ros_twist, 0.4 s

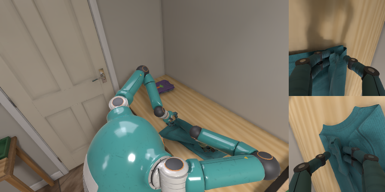R 483 -118 807, 56 -11 -82, -80 17 -57, 29, tips 0 -24 145, 12 23 146, -12 23 146. L 449 194 797, 60 8 -79, 79 7 61, 30, tips 0 24 146, 12 -23 147, -12 -22 147. Base. Camera -89 -435 1654, 36 72 -59, 84 -52 -12

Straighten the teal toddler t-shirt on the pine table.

right_twist: {linear: {x: -0.013, y: 0.003, z: 0.021}, angular: {x: 0.00, y: 0.00, z: 0.00}}
right_gripper: {position: 0.028}
right_thumb: {thumb_x: 0.000, thumb_y: 0.000, thumb_z: 0.000}
right_index: {index_x: 0.000, index_y: 0.000, index_z: 0.000}
right_middle: {middle_x: 0.000, middle_y: 0.000, middle_z: 0.000}
left_twist: {linear: {x: -0.013, y: 0.000, z: 0.016}, angular: {x: 0.00, y: 0.00, z: 0.00}}
left_gripper: {position: 0.029}
left_thumb: {thumb_x: 0.000, thumb_y: 0.000, thumb_z: 0.000}
left_index: {index_x: 0.000, index_y: 0.000, index_z: 0.000}
left_middle: {middle_x: 0.000, middle_y: 0.000, middle_z: 0.000}
cmd_vel: {linear: {x: 0.000, y: 0.000}, angular: {z: 0.000}}
